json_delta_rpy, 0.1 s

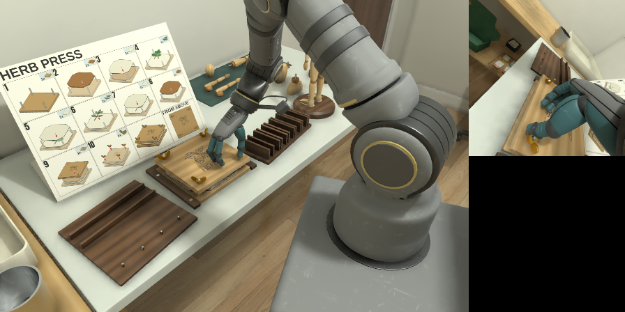R 377 -183 62, 0 0 -100, 57 82 0, 36, tips 16 12 105, 18 60 106, 4 60 105. Base. Camera 112 434 586, 30 -73 -61, -93 -36 -2

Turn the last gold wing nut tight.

{"arm": {"position": {"x": -1.2, "y": -7.6, "z": 3.8}, "grip": 0.35, "thumb": {"thumb_x": 0.8, "thumb_y": 1.1, "thumb_z": -0.5}}}
